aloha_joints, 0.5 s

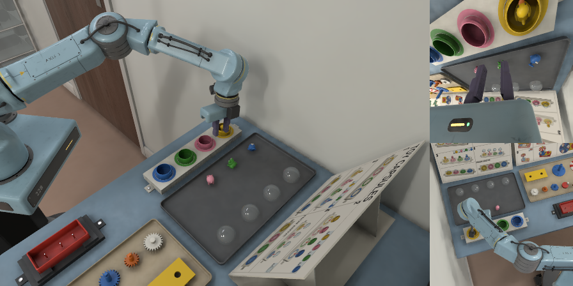R joints -46 73 -67 63 26 94 8, 674 195 88, -4 -16 -99, 72 69 -14, 26. Torso joints 513. Base. Camera 755 -503 742, -11 69 -71, 99 15 -1
[-0.797, 1.274, -1.164, 1.108, 0.458, 1.636, 0.144, 0.37, 0.513, 0.000, 0.000, 0.000]

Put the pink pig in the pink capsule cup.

[-0.822, 1.301, -1.289, 1.445, 0.713, 1.338, 0.259, 0.37, 0.512, 0.000, 0.000, 0.000]
